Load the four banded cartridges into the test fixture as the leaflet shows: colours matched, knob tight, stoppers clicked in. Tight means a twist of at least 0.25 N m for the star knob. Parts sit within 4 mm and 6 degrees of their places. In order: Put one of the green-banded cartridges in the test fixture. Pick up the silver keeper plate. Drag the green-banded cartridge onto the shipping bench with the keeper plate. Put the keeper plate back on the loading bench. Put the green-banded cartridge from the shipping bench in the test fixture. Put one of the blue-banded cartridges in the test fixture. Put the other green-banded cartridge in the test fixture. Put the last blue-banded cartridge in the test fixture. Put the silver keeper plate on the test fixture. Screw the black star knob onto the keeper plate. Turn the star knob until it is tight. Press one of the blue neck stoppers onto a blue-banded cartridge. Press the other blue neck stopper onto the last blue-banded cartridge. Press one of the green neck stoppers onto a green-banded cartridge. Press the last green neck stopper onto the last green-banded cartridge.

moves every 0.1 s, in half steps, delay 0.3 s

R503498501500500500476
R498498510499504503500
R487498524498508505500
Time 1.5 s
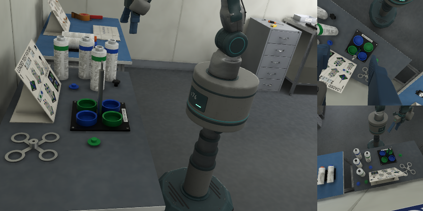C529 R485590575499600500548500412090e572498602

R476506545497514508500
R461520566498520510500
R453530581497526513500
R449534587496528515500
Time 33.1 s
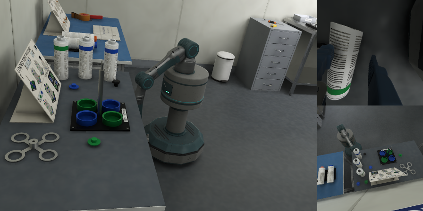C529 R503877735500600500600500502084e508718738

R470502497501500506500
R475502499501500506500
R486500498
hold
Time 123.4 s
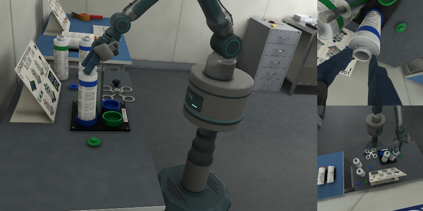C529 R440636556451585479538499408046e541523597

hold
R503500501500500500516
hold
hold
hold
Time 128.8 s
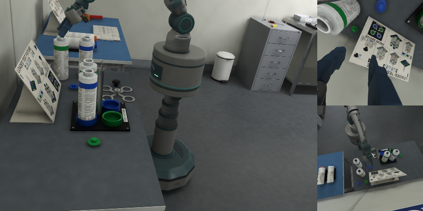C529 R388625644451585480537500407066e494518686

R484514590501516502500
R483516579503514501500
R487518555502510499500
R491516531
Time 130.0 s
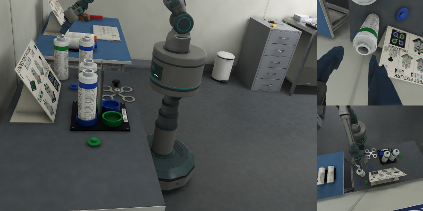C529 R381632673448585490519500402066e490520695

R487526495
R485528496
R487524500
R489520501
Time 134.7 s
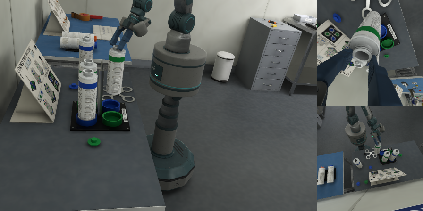C529 R471625610466585460577501437045e534502686

R512496389497486499500
R506498390497488499500
R501500397498490501500
R494504407498492501500
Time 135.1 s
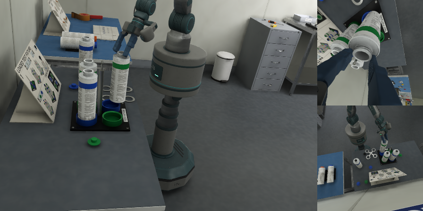C529 R477624587472585456585501448045e531506674

R489506432498494501500
R487506460
R491502482
hold
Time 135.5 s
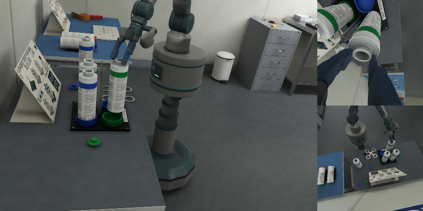C529 R477626566476585454589500454045e527513661

hold
hold
hold
R500496504
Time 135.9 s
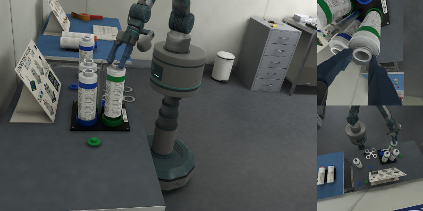C529 R475627562476585453589500454045e526515659

R498496505
R498496505
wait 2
R502502504
R502510504
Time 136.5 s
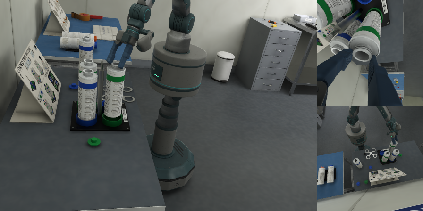C529 R475627562476585453589500454045e525515659

R502516504
R500516504
R500518504
R500520504
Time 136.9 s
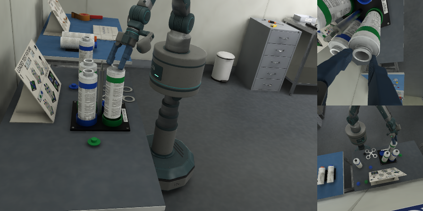C529 R475630562476585453589500454045e525516658

R500522504
R499520503
R499512503
R500506504
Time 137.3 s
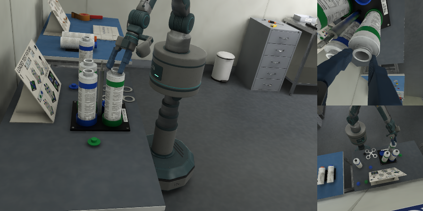C529 R475635562476585453589500454045e523518656

R500500504501500502500
hold
hold
R501496502
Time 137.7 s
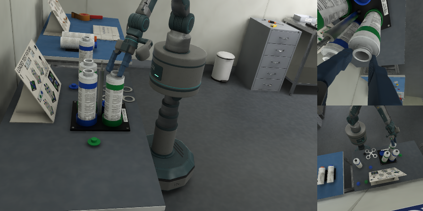C529 R475637562476585453589500454045e523519654

hold
hold
R500496504
R502494504
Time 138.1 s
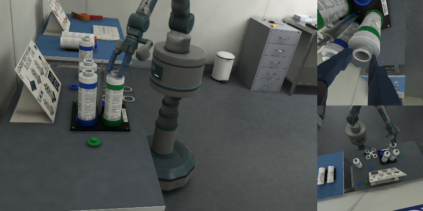C529 R475637561476585453589500454045e523519654

hold
hold
hold
R499494503500500500516
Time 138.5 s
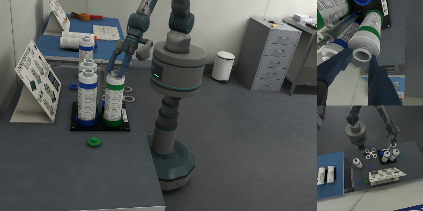C529 R475637561476585453589500454045e523519654

R499496503
hold
hold
R502498504
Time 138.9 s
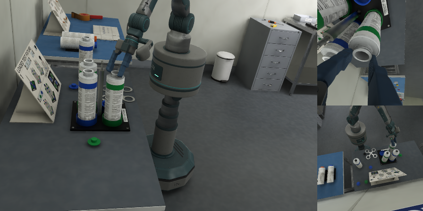C529 R475637561476585453589500454047e523519654

hold
hold
hold
R504482503
R506464504500500500504
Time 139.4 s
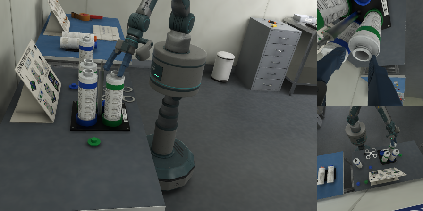C529 R475637561476585454589500454062e523519654

R504444507500502500500
R496432515
R484428539500506500500
R470436566500510500500
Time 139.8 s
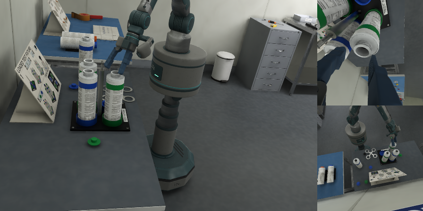C529 R475631562476585454589500454066e525516657

R460452586500514500500
R455466595502516499500
R455478600502518499500
R454486603502520499500
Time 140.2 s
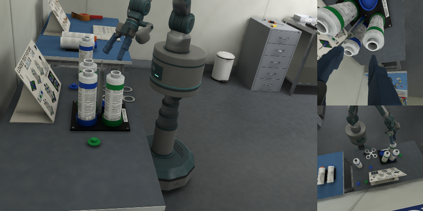C529 R470618574473585455585500448066e528509670

R453494603502520499500
R453498603502520499500
R453500603502522499500
R453502603503522501500
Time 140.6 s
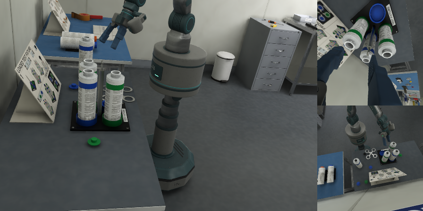C529 R460615595468586460578499437066e529505681

R453504603503524501500
R453506603502524499500
R453506603502524499500
R453508603503524501500
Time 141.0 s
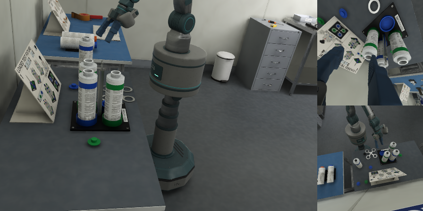C529 R450616616462586466567499425066e530502689

R453510603503526501500
R453512603503526501500
R453512603502526499500
R453512603502526499500
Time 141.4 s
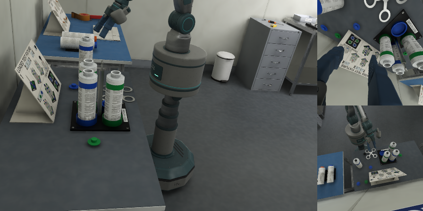C529 R440618638458586473553499415066e529502695

R451514604503526501500
R450516602503526501500
R451520600502524499500
R451522600502524499500
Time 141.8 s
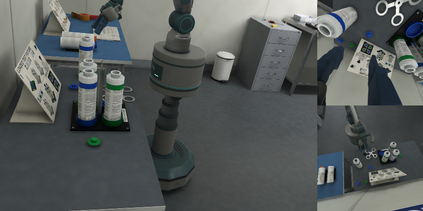C529 R430621660454587481536499407066e526502698

R452528593503522501500
R456532579503520501500
R466532554503514501500
R477528531
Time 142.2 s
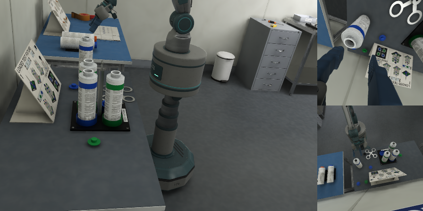C529 R419626680452587490520499402066e518504701

R491516513
R498506505500502500500
hold
hold
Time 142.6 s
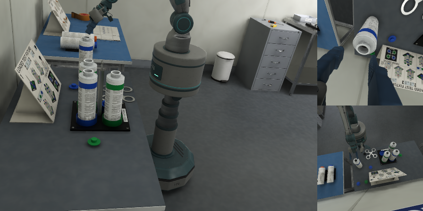C529 R414632687452587493514500401066e510507702

hold
hold
hold
R505496497
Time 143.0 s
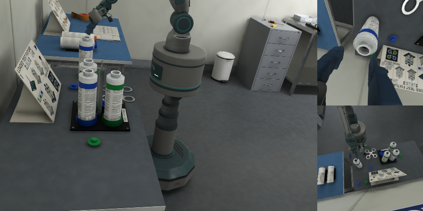C529 R414632688452587494513500401066e510507702

hold
hold
hold
R498510496
R493520495
